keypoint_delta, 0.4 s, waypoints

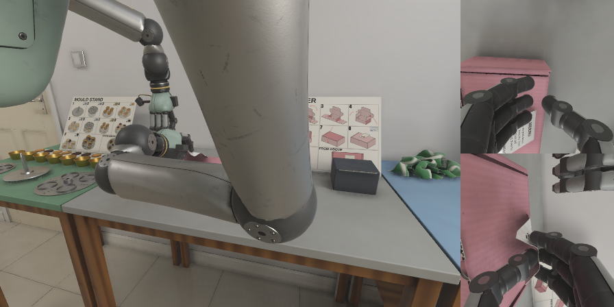R -145 199 660, 20 34 92, 7 -94 34, 0, tips 0 -7 144, 23 1 145, 0 6 146, -23 0 145. L -217 180 772, 4 99 10, 30 -11 95, 9, tips 0 14 145, 23 -12 146, 0 -12 146, -23 -12 147. Base. Camera 1121, -1 31 95, 100 2 0

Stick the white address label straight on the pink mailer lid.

R496528486499500500499500500t500504498i500501500m500492497r500500500 L500500500501499505498500496t500500500i500500500m500500500r500500500 B500500500
